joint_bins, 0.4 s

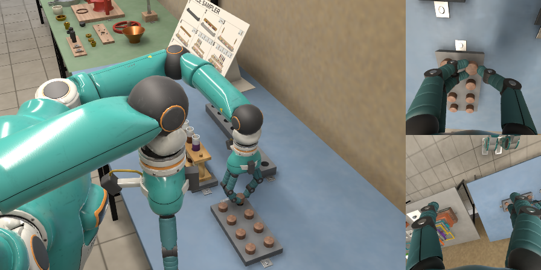R joints 38 147 11 107 -30 95 119, 328 -293 344, 0 0 -100, 0 100 0, 126, tips 0 -75 146, 12 74 147, -12 74 147. L joints 111 52 -81 94 -82 84 82, 518 97 48, -2 -2 -100, 96 29 -3, 13, tips 0 15 144, 12 -17 146, -12 -15 146. Torso joints 411. Base. Camera 336 -743 856, 8 81 -58, 99 -11 -1

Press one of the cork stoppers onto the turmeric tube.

129 128 128 128 128 129 128 255 128 128 128 128 128 128 128 128 128 132 166 134 145 140 139 111 0 128 127 127 128 129 127 128 129 127 127 128 128 128
